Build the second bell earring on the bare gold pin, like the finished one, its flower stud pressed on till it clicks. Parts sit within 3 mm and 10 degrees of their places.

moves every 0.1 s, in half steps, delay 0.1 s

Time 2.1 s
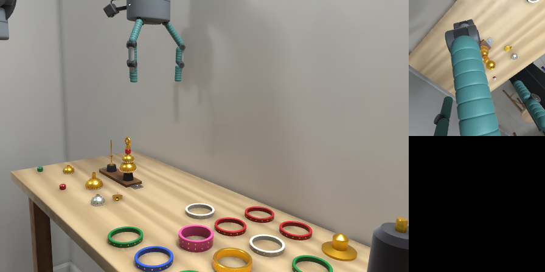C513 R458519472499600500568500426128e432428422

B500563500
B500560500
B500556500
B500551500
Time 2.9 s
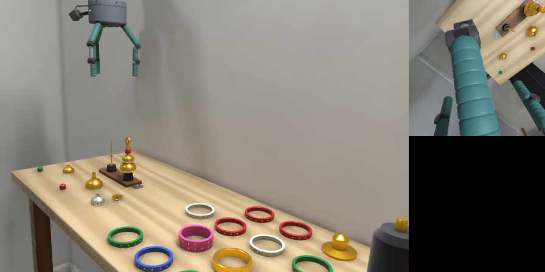C513 R428519505500600500568500426128e402427455

B500520500
B500513500
B500506500
hold
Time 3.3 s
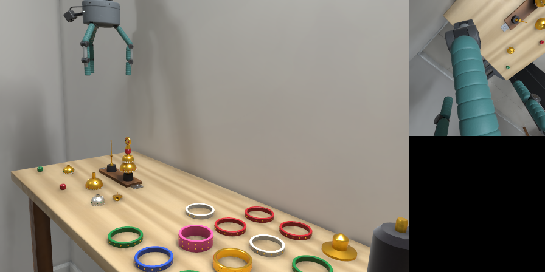C513 R424519510500600500568500426128e398427459

hold
hold
hold
R502506481500500500460
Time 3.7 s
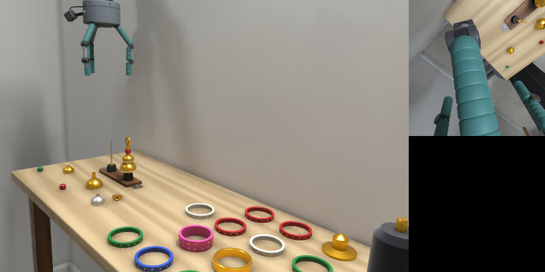C513 R424519510499600500568500426128e398427459

R507512458500502500460
R513518430500504500460
R516524412500504500460
R515526404500504500460
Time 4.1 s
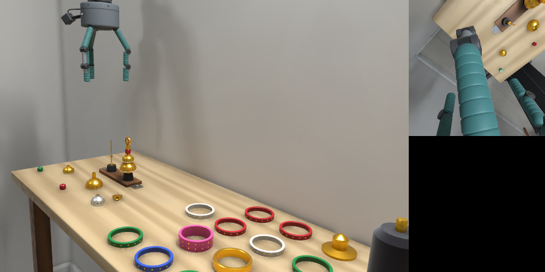C513 R427523496500600500566500425107e399424449

R515526404500504500460
R515526404500504500460
R515526404
R517530405499504502500
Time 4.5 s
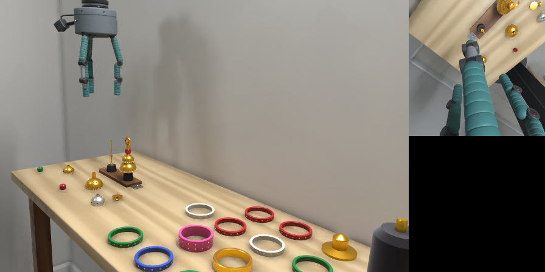C513 R430528477500600500564500423075e399422439

R516534406
R516546412498504499500
R514558422498504499500
R510574437
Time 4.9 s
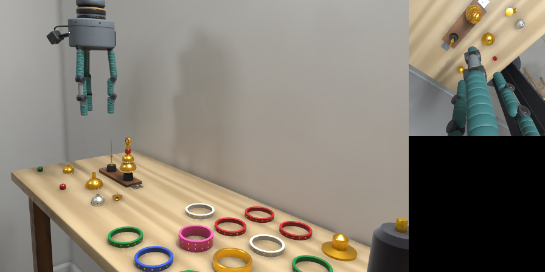C513 R433537457500600500562500421058e402421428

R508586453
R506590472500502500500e545550514
R502586487e540552520
R501564496e528540519
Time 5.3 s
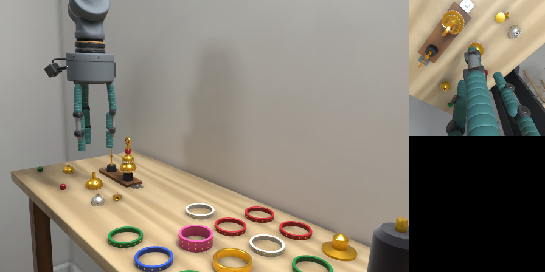C513 R435558448500600500561500421058e413432429

R500540500e516528512
R499518502
hold
hold
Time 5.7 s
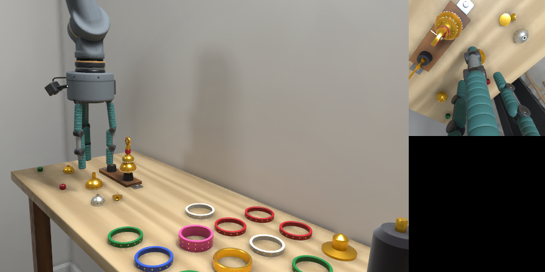C513 R435563448500600500561500421058e415436431

hold
R503518500
R501536498
R501548498
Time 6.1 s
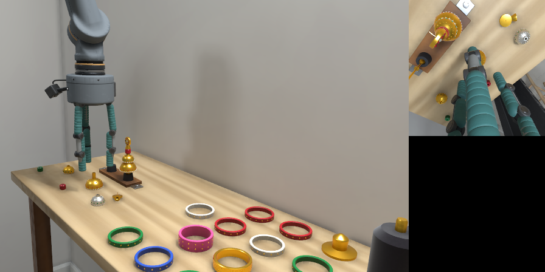C513 R435566448500600500561500421058e416437432

R501550498500500500472
R501542498
R500530500
R500516500
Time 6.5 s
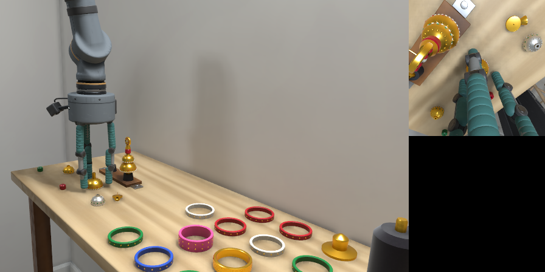C513 R435576448500600500561500421047e421445435

hold
hold
hold
hold
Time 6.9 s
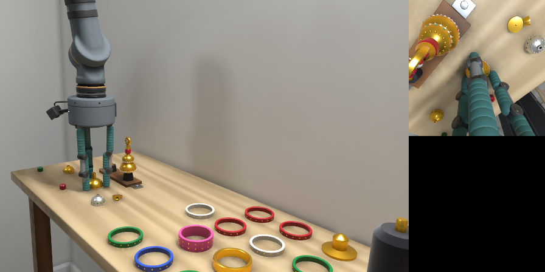C513 R435577448500600500561500421039e421447435

R500498500
R500484500
R500464500
R500438503
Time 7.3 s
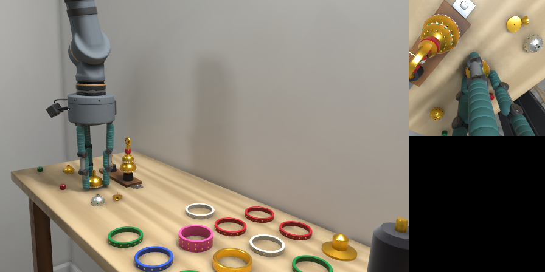C513 R435575448500600500561500421039e421445435

R499418504
R502412517
R505416534
R508434556
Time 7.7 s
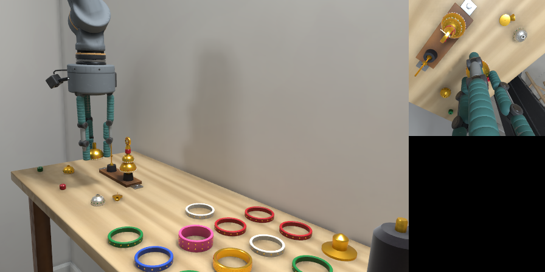C513 R436555452500600500561500421039e412431430

R512454574
R513474582
R512488580
R511496558
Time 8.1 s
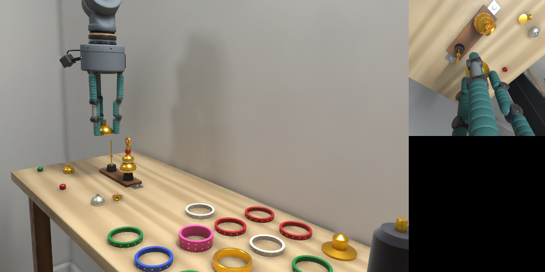C513 R438548468499600499561500421038e411430439

R508498536
R504500515
hold
R500500500
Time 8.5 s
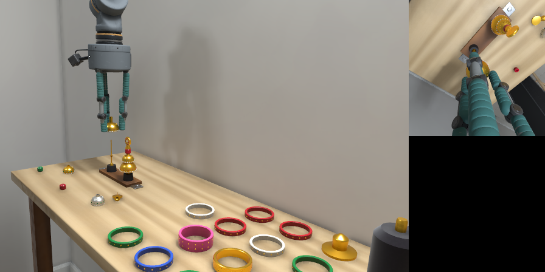C513 R439548473500600500561500421038e411432442

hold
R500502500
R500518500
R500536500
R499544502
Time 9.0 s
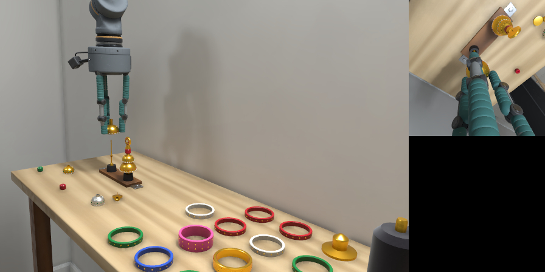C513 R439552473500600500561500421038e412434444

R499542502
R500534500
R500530500
R500536500e508526503
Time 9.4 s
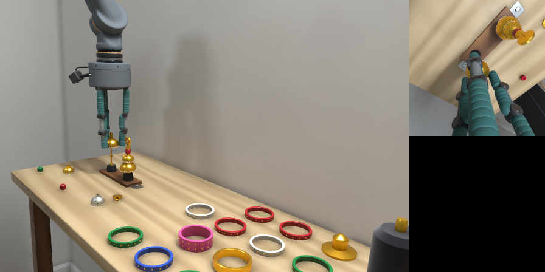C513 R439560473500600500561500421038e415439447

R500544500
R500540500
R500532500
R500518500
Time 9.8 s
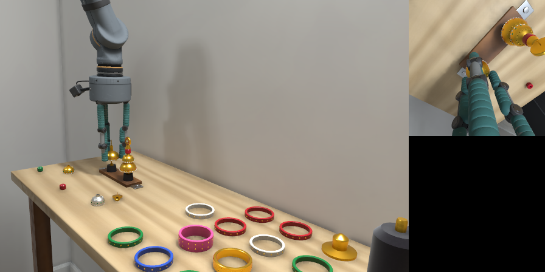C513 R439568473500600500561500421038e417444448

hold
hold
R500500500500496500514
R500500500500494500500
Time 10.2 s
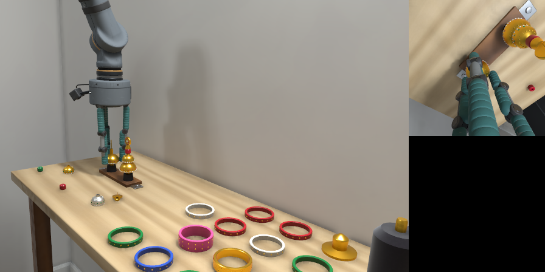C513 R439569473500600500562500421039e418445449

hold
R500496500
R500478500500502500500
R500454500500504500500
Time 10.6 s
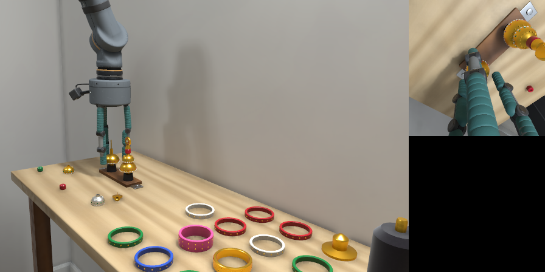C513 R439568473500600500563500422053e417445449

R496424499500504500500
R486408499500502500493
R458428499
R427464497
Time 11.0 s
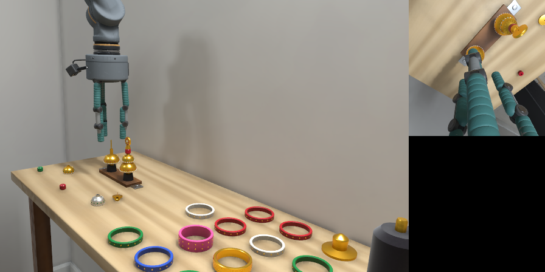C513 R437552473501600501561500421049e412435444

R412510496
R411544498
R421566498
R436570499
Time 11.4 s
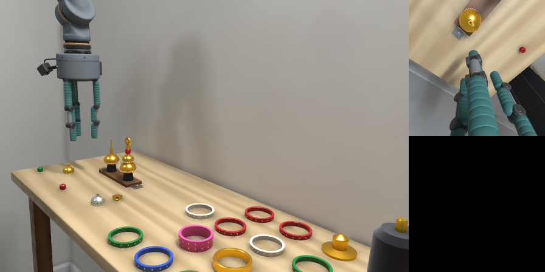C513 R418556472501600500561499421046e403430445

R458558499
R483540500
R497520498
R500506500
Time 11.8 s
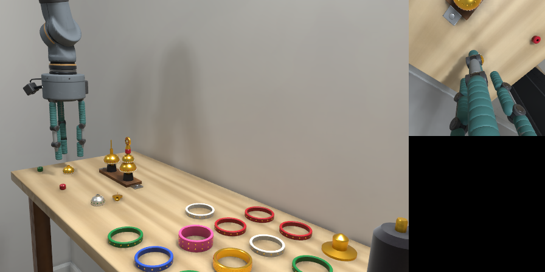C513 R411567472501600500561499421046e401437453

R500500500
hold
R500502500
R501512498
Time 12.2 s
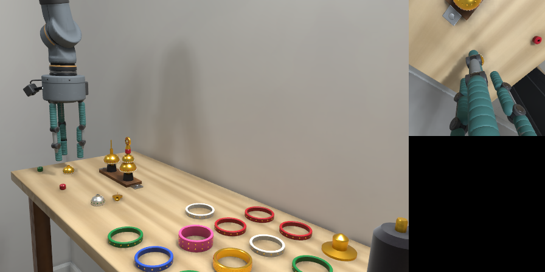C513 R411567472500600500561500421046e402438453

R501522498
R501532498
R500538500500500500473
R500532500
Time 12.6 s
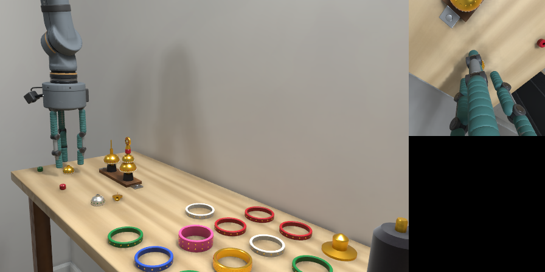C513 R411573471500600500561500421046e403441455

R500522500e504522505
R500510500e500512500
Re500504500
hold
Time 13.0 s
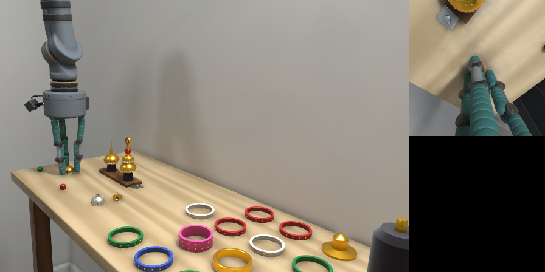C513 R411577471500600500561500421026e404446457

hold
R500500500500500500491
R500498500
R500484500
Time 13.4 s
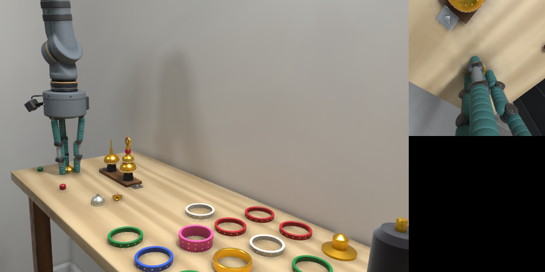C513 R411577472500600500561500421025e404446457

R501462498
R504436498
R510418500
R527416501
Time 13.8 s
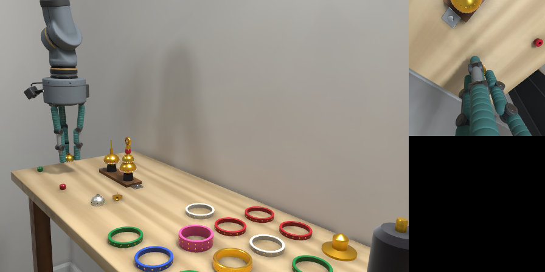C513 R412566471501600500561500421026e402439453

R549424502
R570442503
R583460503
R586474502
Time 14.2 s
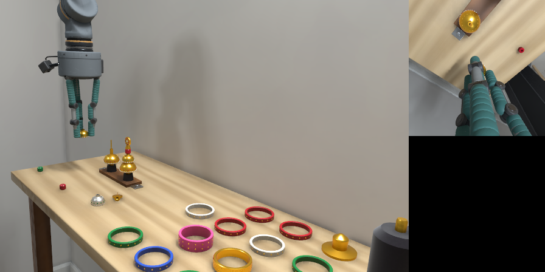C513 R426551472500600500561500421026e405429443

R580484503
R556498502
R532506501
R513506500
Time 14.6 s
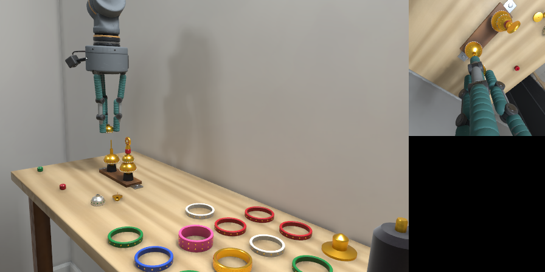C513 R438549473499600500561500421026e411432442

R504502501
hold
hold
R499516502
R499532502
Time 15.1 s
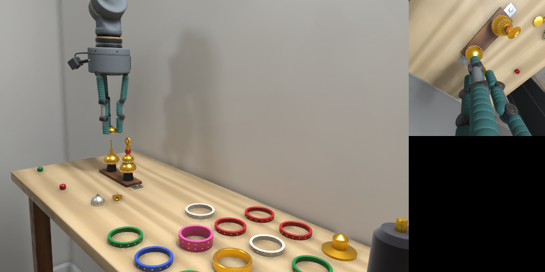C513 R439550473500600500561500421026e412432443

R500534503
R502530501
R500528500
R498530499
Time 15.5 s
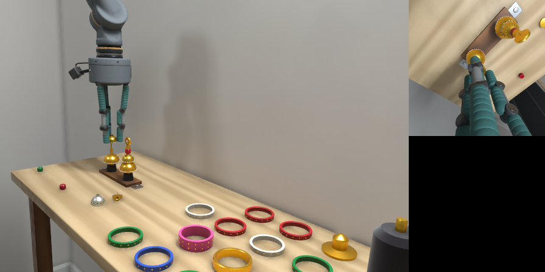C513 R439557473500600500561500421026e414436446

R500530500
R502526501
R500514500
R500504500
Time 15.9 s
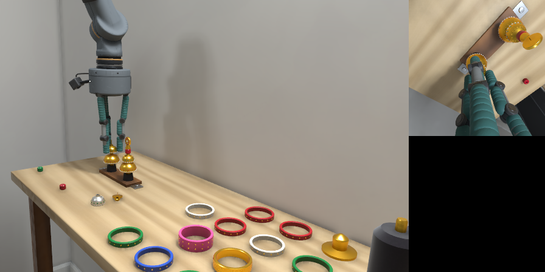C513 R439563473500600500561500421026e416441448

hold
hold
R500500500500498500516
R500500500500496500500
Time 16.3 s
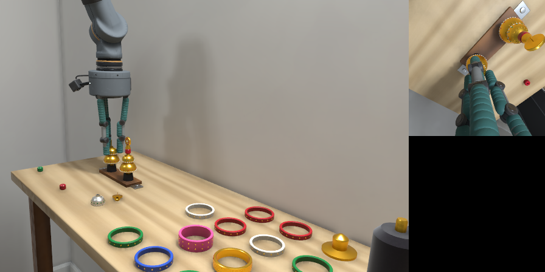C513 R439563473500600500561500421026e416441448

R500500500500496500500
R500498500
R500482500500502500500
R498462499500504500500e485480481
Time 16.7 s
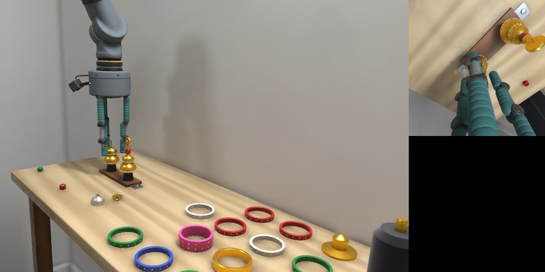C513 R439563473500600500563500422042e416441448

R498436496500504500500
R494424491500502500490
R480452470
R463492447
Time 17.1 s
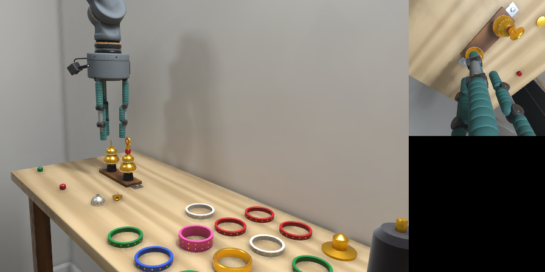C513 R438551472501600501561500421040e411433442

R457526435
R455546433
R456556436
R457554437
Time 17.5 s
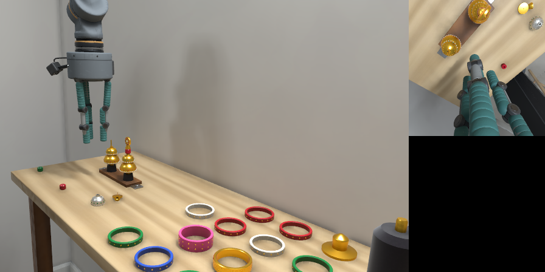C513 R429556458501600500561500421032e409431435

R459550439
R462546444
R473534459
R484520475
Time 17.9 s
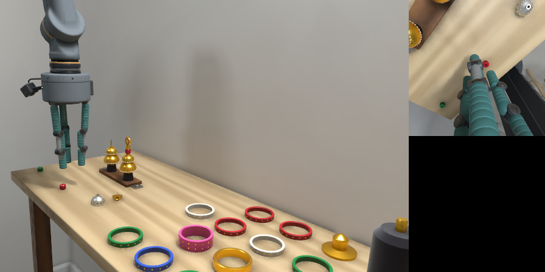C513 R421566446501600500561500421032e410435434

R491510488499500502500
hold
hold
hold
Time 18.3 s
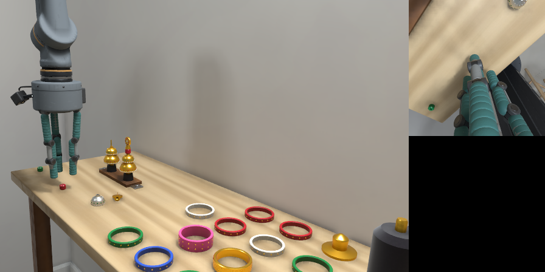C513 R419569443500600500561500421032e411437434

hold
R500518500
R501534498500500500476
R501538498
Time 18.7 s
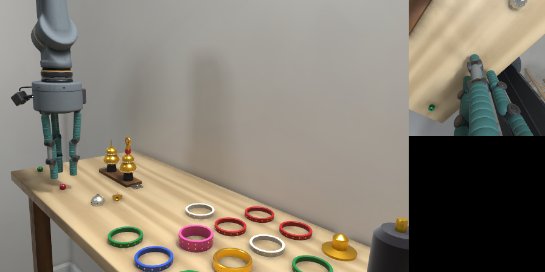C513 R419571443500600500561500421032e412440435

R498532499
R498518499
R500506500
hold
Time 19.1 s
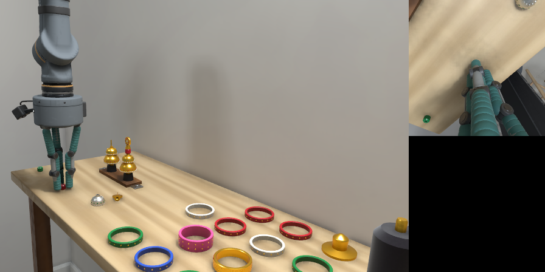C513 R419577442500600500561500421013e413444436

hold
hold
R500498500
R502482501
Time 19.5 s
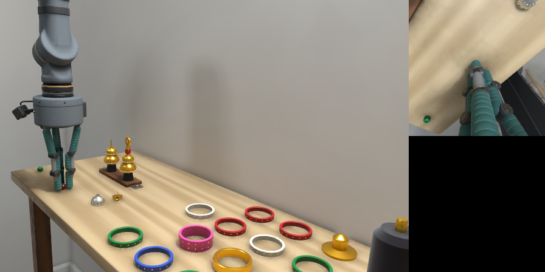C513 R419577442500600500561500421012e413444436

R504460505e465472461
R514440521
R525428539500502500500
R538434559
